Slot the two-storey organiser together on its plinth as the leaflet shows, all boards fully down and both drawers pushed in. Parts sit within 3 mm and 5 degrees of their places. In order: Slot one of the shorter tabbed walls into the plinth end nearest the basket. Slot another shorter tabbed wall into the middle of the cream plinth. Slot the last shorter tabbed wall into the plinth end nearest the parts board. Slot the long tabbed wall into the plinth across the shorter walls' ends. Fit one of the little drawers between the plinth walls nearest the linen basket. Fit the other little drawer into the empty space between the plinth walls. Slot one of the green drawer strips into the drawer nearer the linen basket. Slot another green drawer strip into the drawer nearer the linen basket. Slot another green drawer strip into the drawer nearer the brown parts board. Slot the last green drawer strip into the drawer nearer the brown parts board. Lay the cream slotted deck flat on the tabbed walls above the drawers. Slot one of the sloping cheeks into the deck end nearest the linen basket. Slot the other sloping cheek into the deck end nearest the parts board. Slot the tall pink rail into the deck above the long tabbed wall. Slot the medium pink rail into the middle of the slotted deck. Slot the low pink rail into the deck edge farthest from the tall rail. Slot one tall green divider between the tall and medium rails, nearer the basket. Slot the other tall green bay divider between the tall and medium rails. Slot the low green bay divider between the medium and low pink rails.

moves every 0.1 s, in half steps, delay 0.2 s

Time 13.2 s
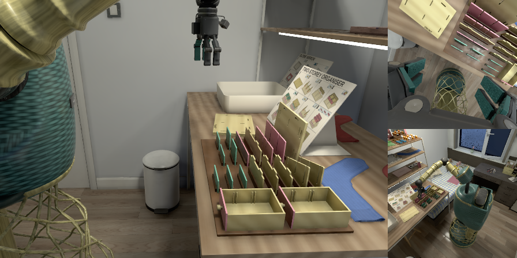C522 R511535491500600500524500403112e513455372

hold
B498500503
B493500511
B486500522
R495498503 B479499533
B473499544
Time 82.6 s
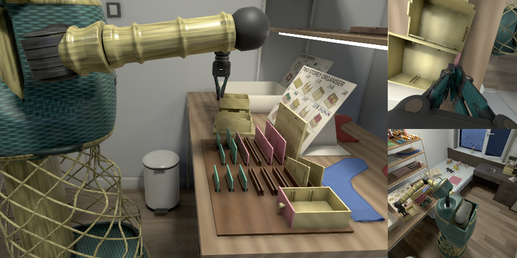C522 R532582567500600499401500513003e537506448

R500514500
R500516500
R500524500
R500532500
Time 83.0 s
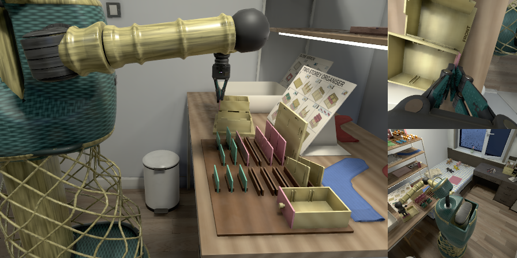C522 R532585567500600499401500513003e537507448

R499536502
R499534502
R500532500e502522501
R501530498e502522501
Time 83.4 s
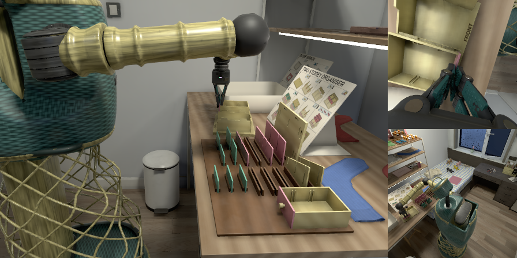C522 R532593567500600499401500513003e538512449

R500524500e501516498
R500514500
hold
R498502499
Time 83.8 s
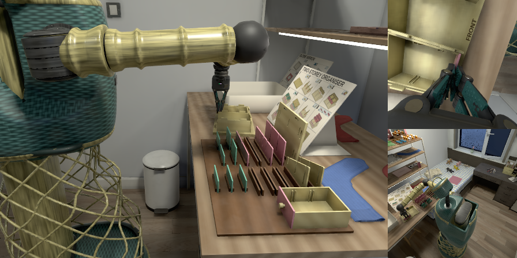C522 R532599567500600499401500513003e538516450

hold
hold
R500502500500500500516
hold
hold
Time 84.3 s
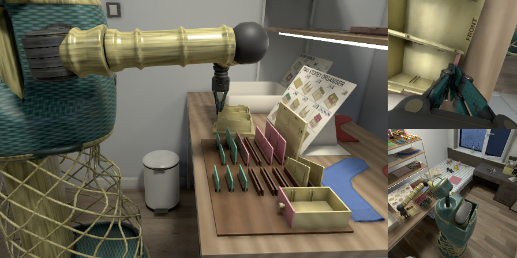C522 R532599567500600499401500513003e538516450

R499498502
R499488502
R500472500
R501460486
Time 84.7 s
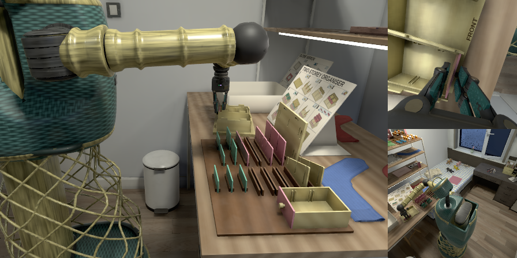C522 R532600567500600499401500513022e538516450

R504452460
R510456431500498500500
R515472409
R516486397500496500500e498496398
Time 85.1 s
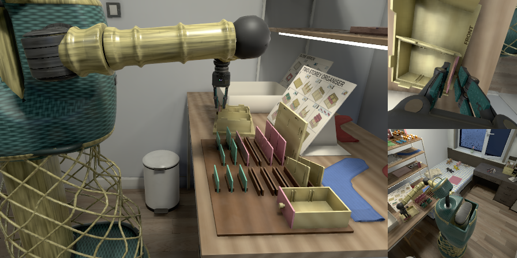C522 R533592563500600499401501513022e538511445

R516494395
R514498393499498502500
R514500393499496502500
R516500395
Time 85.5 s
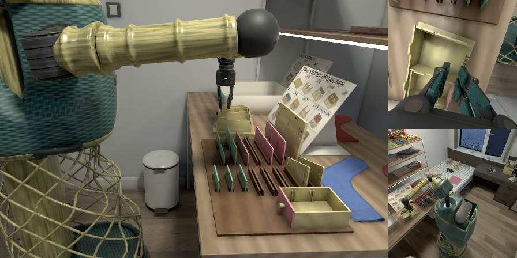C522 R536587541501600500401501510022e537508423

R516500395497498500500e475500397
R516500395497498500500e471506399
R516500395499498502500e465506400
R516500395500496500500e460502400
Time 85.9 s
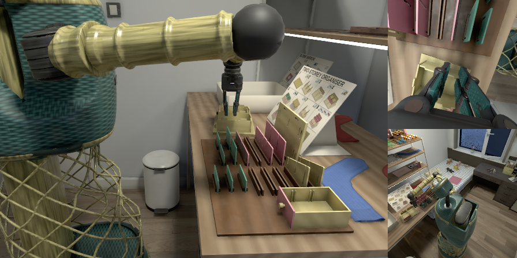C522 R539587518501600500400501508022e532507400

R515500396e456502402
R516500397499498502500e453504408
R515500396499498502500e450506413
R516500395497496500500e445506412
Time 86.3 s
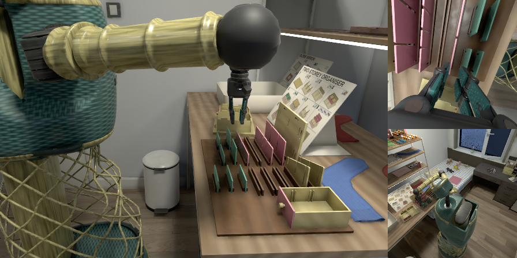C522 R542587494501600500400501506022e523508377

R516500395
R516500395
R516498395500498500500
R515498396500496500500e432512425
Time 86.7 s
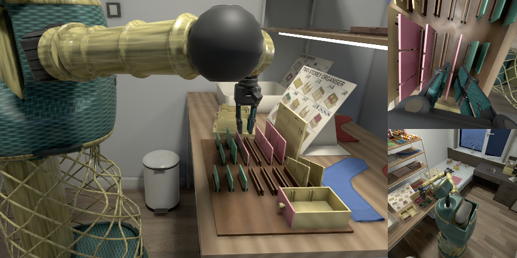C522 R546588471500600500400500504022e511509358

R515500396e435516434
R516502395497498500500e434510439
R518500396497496500500e433510440
R516498397e435512447
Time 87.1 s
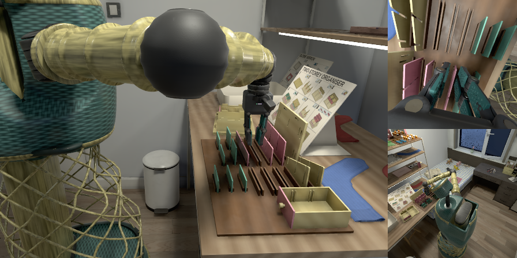C522 R549587447500600500400500502022e495512341

R515498396500498500500e432512450
R515500396499498502500e436512456
R516498395497496500500e439512461
R515502396
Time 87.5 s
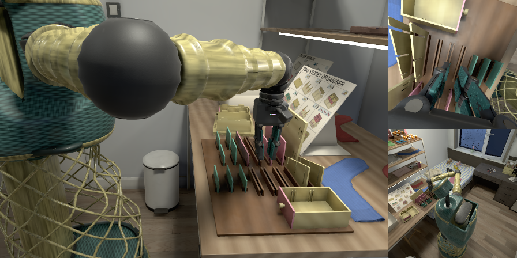C522 R552588424500600500400500499022e480514329

R515506396500498500500
R513510410500496500500
R510518431
R507526457
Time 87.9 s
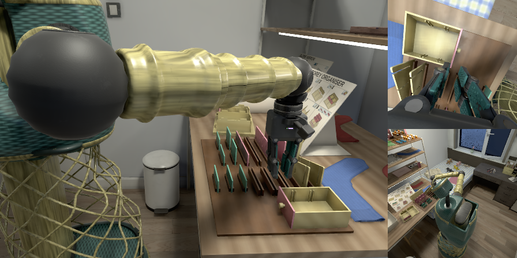C522 R556588400500600500400500497022e466517321

R503528484
R501522498
hold
R499500502
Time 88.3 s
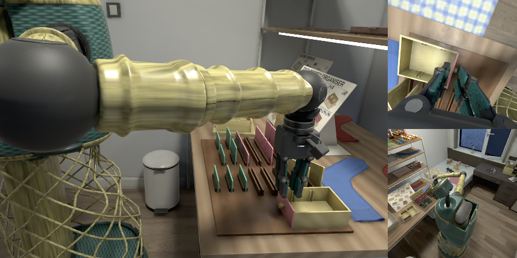C522 R557593390500600500400500496022e462519318

hold
hold
hold
hold
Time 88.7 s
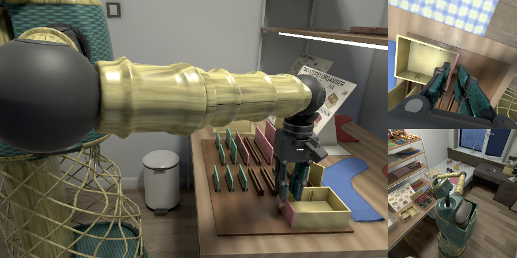C522 R557595390500600500400500496022e462519318

hold
R500498503
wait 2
R499500502
hold
R499500502
R499510502
R499522502
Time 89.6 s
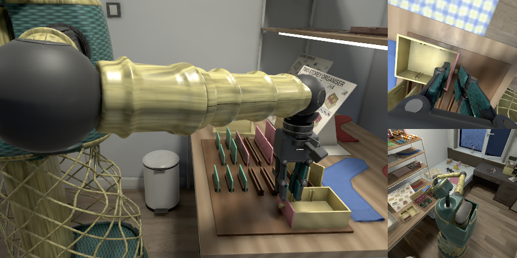C522 R557595390500600500400500496022e462519319

R500528503
R502524501
R499512502
hold
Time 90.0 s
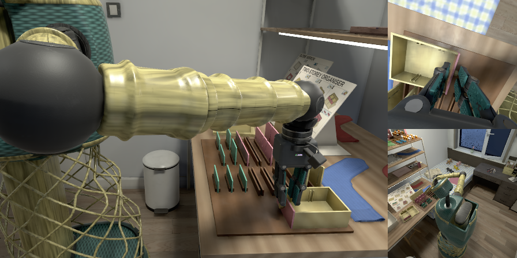C522 R557599390500600500400500496022e463519319

R499500502
R500500500500500500478
hold
hold
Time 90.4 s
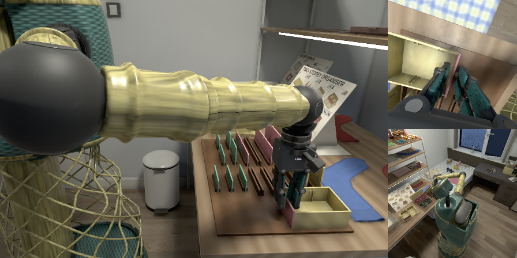C522 R557601390500600500400500496022e463520319

hold
hold
hold
R499480502
R499456502
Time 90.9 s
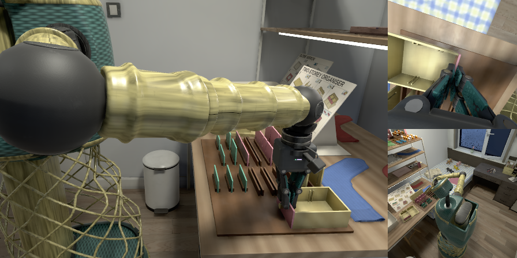C522 R557601390500600500400500496003e463520319

R500428503
R499406504
R498394509
R495396519e502486501
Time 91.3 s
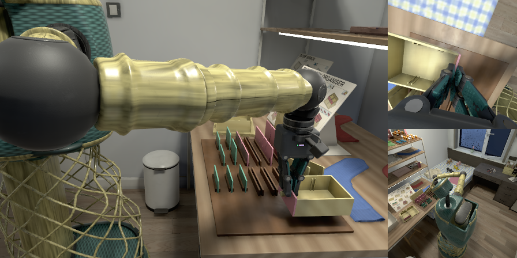C522 R557590390500600500400500496003e462518318

R488420552500502500500e524490512
R483448584e539480522
R481476603499504502500e553474530
R479490612500504500500e559480535
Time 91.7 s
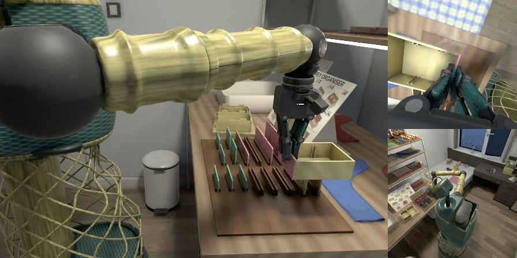C522 R556570398500600500400500497003e463515319

R478496613500504500500e562482538
R477502610
R479504609503504500500
R479500609
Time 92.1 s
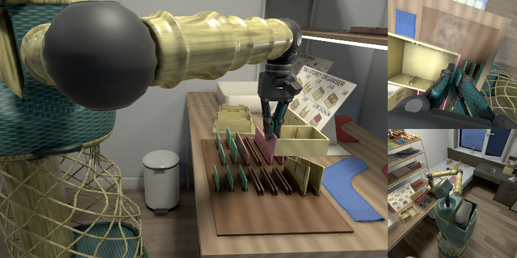C522 R551569424499600499400499500003e479509329

R477500610500502500500e568484555
R479500612500504500500e572486564
R479502612e570484567
R477502610503504500500e565482569
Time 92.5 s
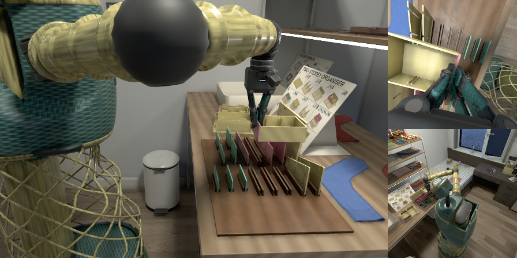C522 R547569446499600498400499502003e490506337

R476500609e563484572
R479500609500504500500e564482580
R479500609500504500500e563488587
R479500609
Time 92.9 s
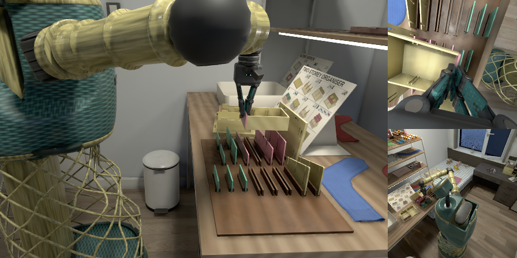C522 R542569473499600499400499505003e509501358

R479500609503502500500
R479500609503504500500
R479502609501504498500e547492597
R477502610501504498500e543496602
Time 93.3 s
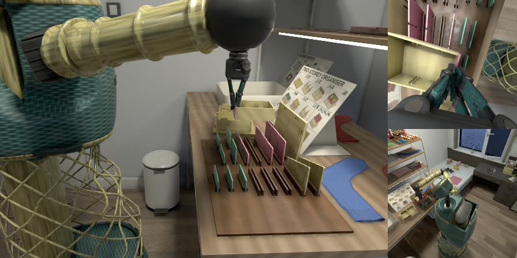C522 R538570494499600499400499507003e519499373

R479502609e538494603
R477500608500502500500e534496605
R478502606500504500500
R481508603503504500500
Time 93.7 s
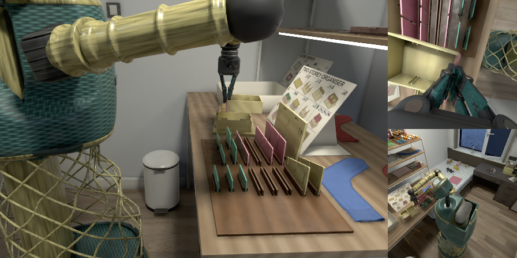C522 R533570518499600499401499510003e529497396

R484520583
R487530557501502498500
R496534527
R499532507
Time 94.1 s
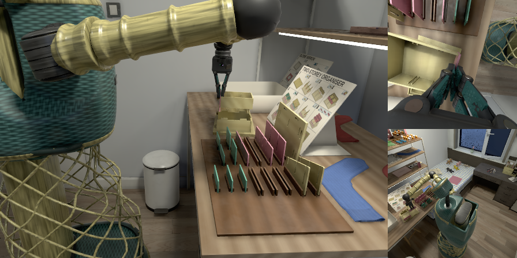C522 R529574538499600499401499512003e535497418

R500528497
R500524497
R500516500
hold
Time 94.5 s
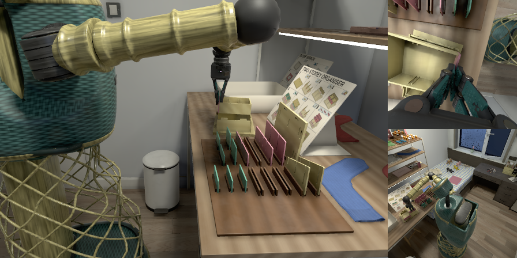C522 R529581540499600499401499513003e536500422

hold
hold
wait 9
R498504499e501510498
R500510497500500497500
